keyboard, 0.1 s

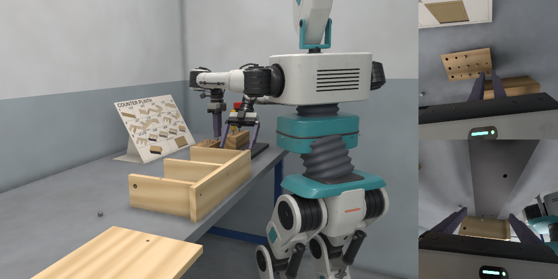R 106 352 1442, -29 75 -60, 89 -1 -46, 124. L 33 350 1710, 0 100 0, 44 0 90, 20. Base. Camera 420, -1 21 98, 100 3 0

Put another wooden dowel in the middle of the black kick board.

L> f4
